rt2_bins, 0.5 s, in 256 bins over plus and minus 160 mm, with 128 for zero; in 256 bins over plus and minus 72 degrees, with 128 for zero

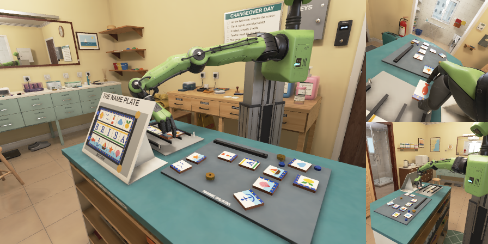R 159 -674 77, -7 22 -97, 90 43 4, 33, tips 15 14 124, 15 79 126, 7 45 63, -10 43 56. Base. Camera 878 -825 367, -91 27 -32, 30 95 -3

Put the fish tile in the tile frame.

0 128 129 125 128 128 128 206 128 128 128 128 128 128 128 128 128 128 128 128 128 128 128
